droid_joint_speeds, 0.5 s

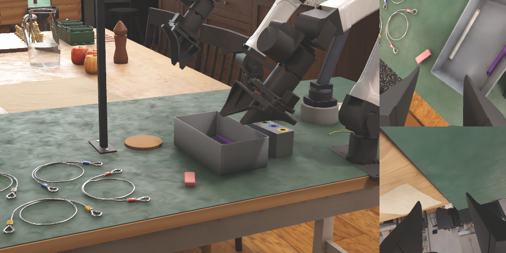R joints -2 -34 137 38 86 1, 303 -296 108, 63 5 -78, 0 100 6, 75. L joints -10 -25 136 37 76 108, 361 271 122, 54 -14 -83, -78 -45 -43, 75. Camera 858 1437 505, -31 -90 -31, -95 32 2

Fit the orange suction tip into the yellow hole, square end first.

[0.00, 0.00, 0.00, 0.00, 0.00, 0.00, 0.00, 0.33, -0.04, -0.34, 0.48, 0.09, -0.40, 0.00]
